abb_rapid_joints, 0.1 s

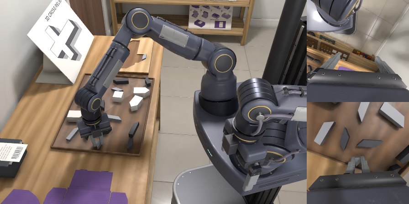R joints 5 60 23 77 -48 60 -59, 562 -116 25, 0 0 -100, -99 -12 0, 16. L joints -34 -26 -17 120 -27 92 20, 230 280 296, 0 0 -100, 0 100 0, 110. Torso joints 463. Base. Camera 534 646 930, -18 -70 -69, -97 26 -1
T_ROB_R: MoveAbsJ [4.8,59.6,23.3,77.1,-47.9,59.8,-58.6], vmax, fine, tool0;
T_ROB_R: g_MoveTo 16.2;
T_ROB_L: MoveAbsJ [-34.1,-26.4,-17.2,120.3,-26.5,91.9,19.8], vmax, fine, tool0;
T_ROB_L: g_MoveTo 110.0;
Set_torso [462.9];
Set_base [0.0,0.0,0.0];

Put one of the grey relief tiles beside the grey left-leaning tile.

T_ROB_R: MoveAbsJ [4.8,59.3,23.5,77.0,-47.7,60.2,-58.7], vmax, fine, tool0;
T_ROB_R: g_MoveTo 9.2;
Set_base [0.1,-0.3,0.0];
